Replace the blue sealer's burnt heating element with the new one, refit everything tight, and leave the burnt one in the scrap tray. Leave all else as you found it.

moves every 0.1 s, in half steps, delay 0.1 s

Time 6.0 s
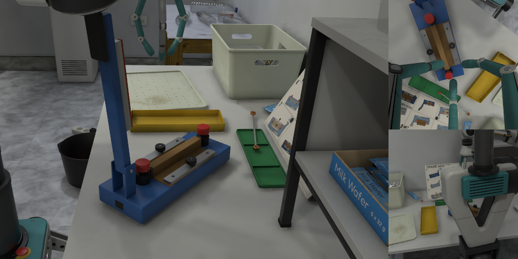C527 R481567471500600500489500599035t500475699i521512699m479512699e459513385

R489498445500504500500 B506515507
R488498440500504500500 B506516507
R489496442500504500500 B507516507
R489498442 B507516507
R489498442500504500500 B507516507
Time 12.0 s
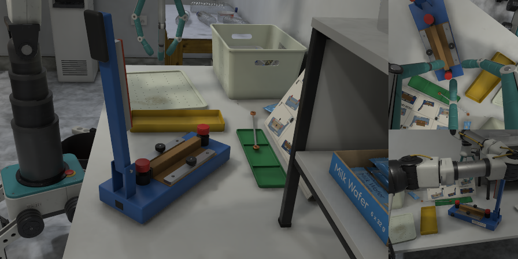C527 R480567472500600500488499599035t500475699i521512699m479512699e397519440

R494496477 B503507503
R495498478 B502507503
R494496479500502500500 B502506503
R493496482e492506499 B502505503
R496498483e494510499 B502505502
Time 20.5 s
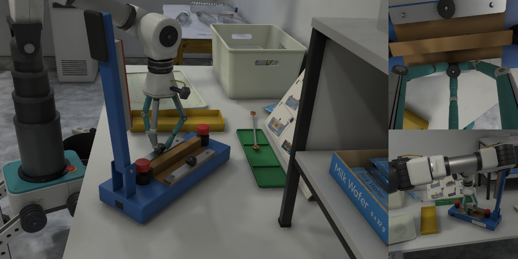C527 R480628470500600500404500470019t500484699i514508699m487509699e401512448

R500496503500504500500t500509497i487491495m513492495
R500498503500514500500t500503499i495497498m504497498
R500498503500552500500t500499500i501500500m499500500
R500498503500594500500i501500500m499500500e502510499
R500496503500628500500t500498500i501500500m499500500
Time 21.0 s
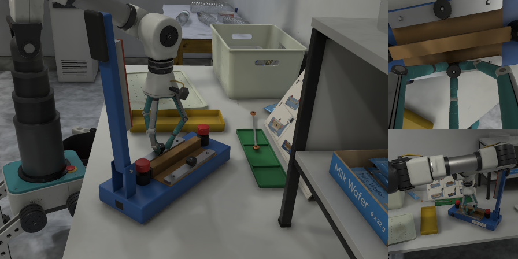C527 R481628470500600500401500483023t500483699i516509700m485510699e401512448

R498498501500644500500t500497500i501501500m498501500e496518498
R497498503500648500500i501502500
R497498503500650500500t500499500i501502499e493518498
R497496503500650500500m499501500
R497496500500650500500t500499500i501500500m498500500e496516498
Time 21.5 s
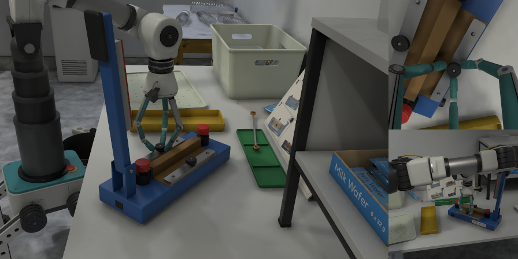C527 R481628470500600500429500571028t500480699i518511699m483511700e400514448

R497498500500650500500
R498498501500650500500e496516498
R498498501500652500500t500499501
R498498501500652500500e500518500
R498498501500650500500
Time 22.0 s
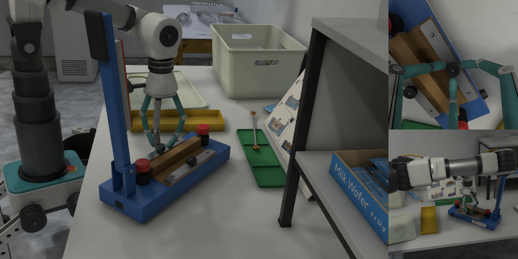C527 R481628470500600500523500597031t500478700i519511700m481511700e399517448

R498498501500650500500e500518500
R498496501500650500500
R498496501500650500500e497520500
R498496501500650500500
R498498501500650500500e497520500
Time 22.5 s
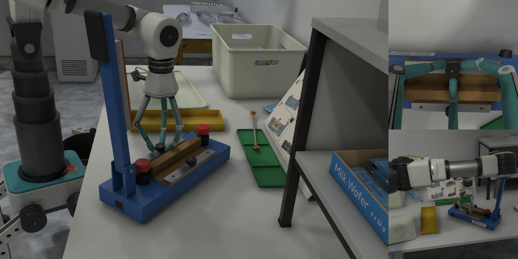C527 R481627470500600500595500532031t500478700i519511700m481511700e398519448

R498498501502650499500
R498498501500650500500e497520500
R498498501500652500500
R498498501500652500500e494520499
R498498501500650500500e498522501
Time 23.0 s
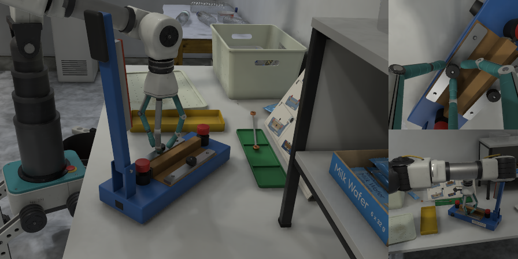C527 R481628470500600500577500436031t500478700i519511700m481511700e397523448

R497496503499650498500
R497496503500650500500e496522501
R498496501500650500500
R498498501500650500500e498524501
R497498500500644500500
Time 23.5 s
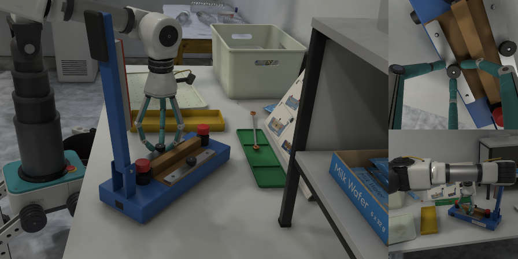C527 R481627470500600500486500401031t500478700i519511700m481511700e395526448

R498498501500606500500
R498496501499562498500
hold
hold
hold
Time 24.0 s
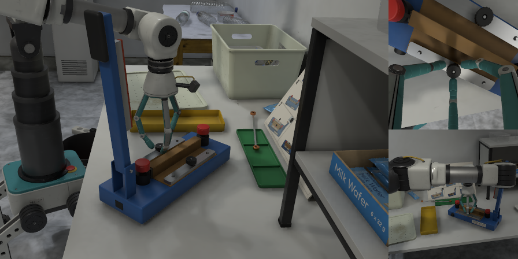C527 R481627470500600500435500424031t500478700i519511700m481511700e394528448

hold
Rt500506500i496497500m505497500
hold
Rt500506500i495497500m505497500
Rt500501500i495498500m501500500
Rt500505498i495497498m506497498
Rt500510496i489494495m512493495
Rt500511496i488493495m514492495
hold
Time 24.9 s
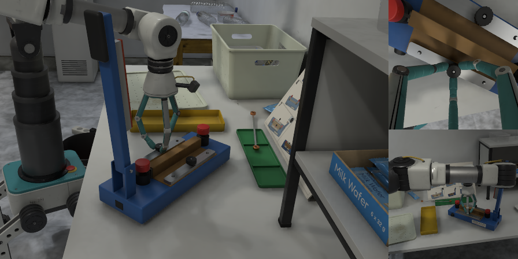C527 R481628470500600500435500424020t500485699i515508699m486509699e394528448

R498498501500476500500e503506500
R498498501500432500500
R498498501500390500500t500509497e507490499
R498498501500364500500
R498498501500354500500e510484500
R498498501500352500500
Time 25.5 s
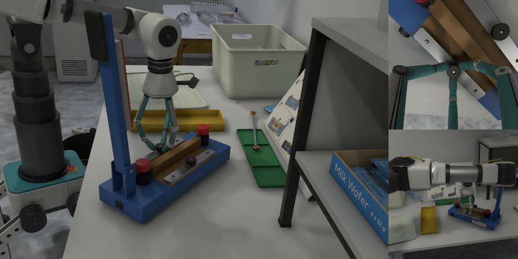C527 R481628470500600500475500403019t500485699i514509699m485508699e395527448

R498498501500350500500t500510497i488491495m515493495e510486500
R498498501500350500500t500511497i487491495m516492494
R498498501500348500500i487490495e507486499
R500498500500348500500t500513496i485489494m518491493
R500498500500350500500m518492493e507488499
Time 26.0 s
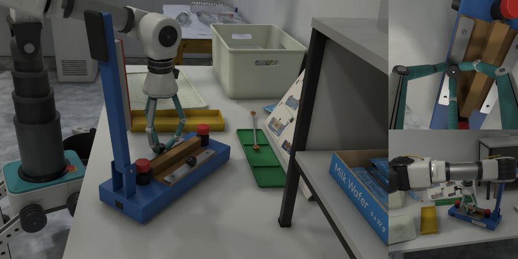C527 R480628470500600500569500427019t500485699i514508699m485508699e396523448

R500498503500350500500m519491493
R500498503500350500500m519492493e507488499
R500498503500348500500
R500498503500348500500e511490501
R500496503499348498500
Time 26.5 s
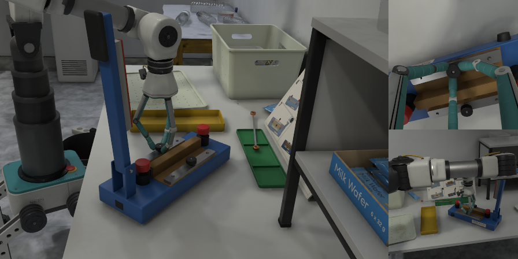C527 R480628470500600500598500520019t500485699i514508699m485508699e397520448

R500498503499350498500e508490501
R500498503500350500500
R500498503500350500500e511490501
R500498503500348500500
R500498503500348500500e508492501
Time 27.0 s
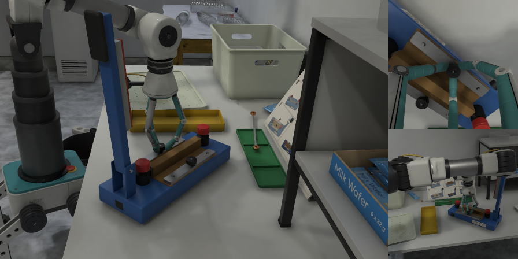C527 R480628470500600500534500594019t500485699i514508699m486508699e399517448

R498498504500348500500
R498498504500350500500e508494501
R498496504500350500500
R498498504500350500500e508492501
R498498504500348500500
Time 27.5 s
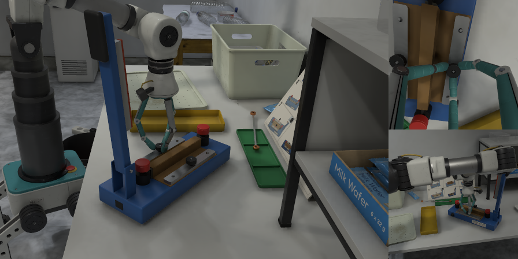C527 R481627470500600500438500578019t500485699i515507699m486508699e400515448

R498498504500348500500i483490493m517491493e506492501
R497498503500348500500
R497498503500374500500
R497498503500418500500
Rt500512496i485491494m515492495
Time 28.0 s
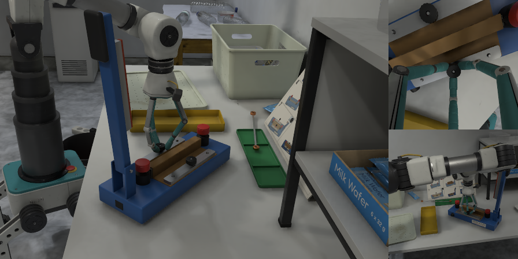C527 R481627470500600500401500490019t500485699i515508699m486508699e401512448

Rt500510497i487492495m513493496
Rt500512496i485491494m514492495
R498498501500498500500t500513496i483490494m516491494
Ri482490493m517491493
hold
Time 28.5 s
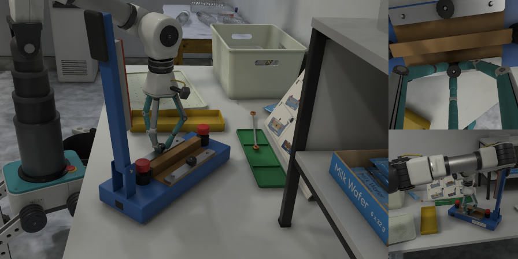C527 R481627470500600500404500473019t500485699i515508699m486508699e401511448

hold
R497498503500504500500t500508497i489493496m511494496
R497498503500514500500t500503499i496498499m504498499e499510498
R497498503500552500500t500499500i501500500m499500500
R498498501500594500500t500499500i501501500m499501500e499514498
R498498501500628500500t500499500i501501500m498501500
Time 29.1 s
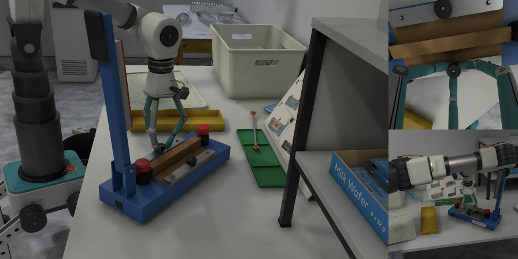C527 R481627470500600500402500480021t500483699i516508699m486509699e401512448

R498498501499644498500t500498500i501502500m498501500e496514498
R498496501499648498500t500497500i502502500m497501500
R498496501500650500500i501501500m498501500e496516498
R498498501500650500500
R498498501500650500500t500499500e496518498
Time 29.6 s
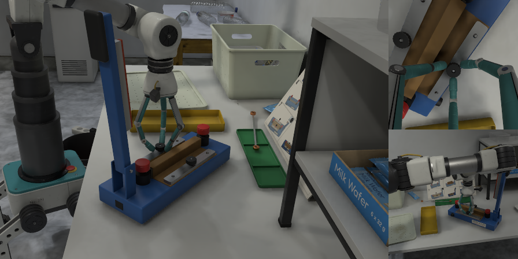C527 R481627470500600500424500565029t500480699i519510700m482510699e400514448

R498498501500650500500i500501500m499500500
R498496501500650500500e500518500
R498498501500650500500
R498498501500650500500e500518500
R498498501500650500500
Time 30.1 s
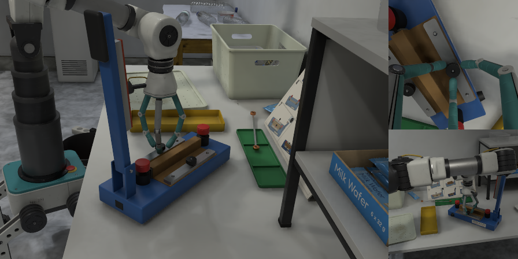C527 R481627470500600500515500599030t500479699i519511700m481511700e399517448

R498496501502650499500e497520500
R498498501502650499500
R498498501500652500500e500520500
R498498501500652500500
R498498501500650500500e497520500
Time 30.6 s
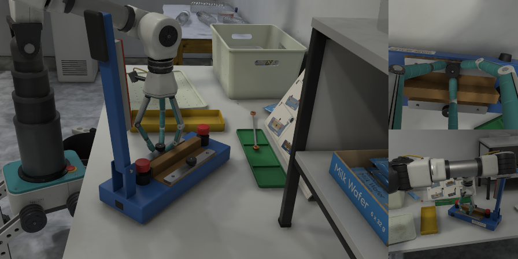C527 R481627470500600500592500539030t500479699i519511700m481511700e398519448

R498496501500650500500
R498496501500650500500e494522499
R498496501500650500500
R498498501500650500500e494520499
R497498503500650500500
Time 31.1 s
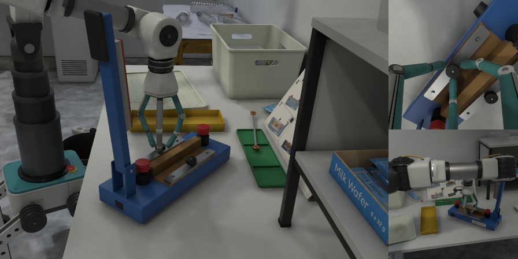C527 R481627470500600500582500442030t500479699i519511700m481511700e396523448

R498498501500650500500e498522501
R498498501500652500500
R498498501500652500500e496524501
R498496501499650498500
R498496501499642498500e493526501
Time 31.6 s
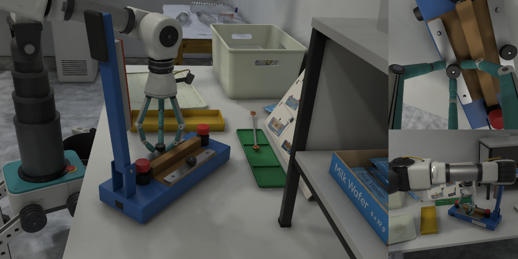C527 R481628470500600500494500400030t500479699i519511700m481511700e395526448

R498498501500604500500
R498498501500562500500
hold
hold
hold
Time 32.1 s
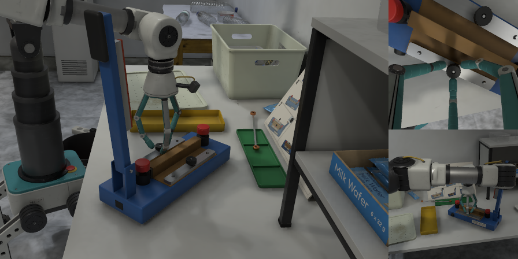C527 R481627470500600500434500425030t500479699i519511700m481511700e394529448

hold
Rt500505500i495497500m505498500
hold
Rt500505500i495497500m504498500
Rt500501500i499499500m501500500
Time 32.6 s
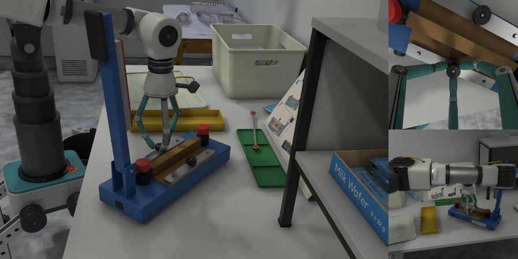C527 R481627470500600500433500426021t500483699i515509700m485509700e394529448

Rt500505498i493496497m507496497
Rt500510497i486492495m513492495
Rt500514495i482489492m518489493
hold
R500496503500476500500i483490493
R498496501500432500500
R498496501500390500500e506482498
R497496503500364500500
R498496501500354500500e510486500
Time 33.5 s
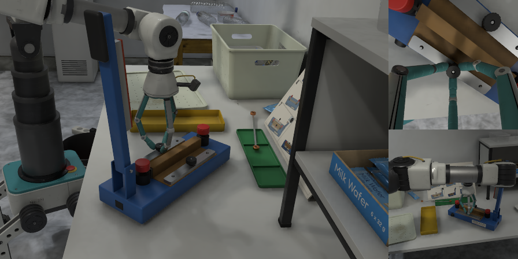C527 R481628470500600500455500411019t500484699i513509699m486508699e395527448

R498496501500350500500
R498496501500348500500i484488493m518492493e504488499
R498496501500348500500
R498496501500348500500e507484499
R498496501500350500500
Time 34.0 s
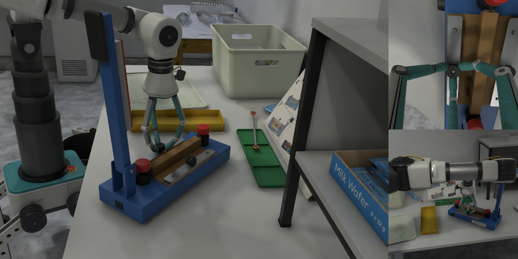C527 R480628470500600500551500414019t500484699i513508699m486508699e396524448

R498496501500350500500e507484499
R500496503500350500500
R500496503500348500500e511490501
R500496503500348500500
R500496503500348500500e508492501
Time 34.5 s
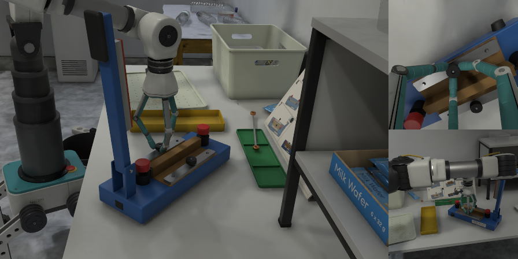C527 R480627470500600500600500498019t500484699i514508699m486508699e397520448

R500496503500348500500
R500496503500348500500e511490501
R500496503500348500500
R500496503500348500500e511490501
R498496501500348500500
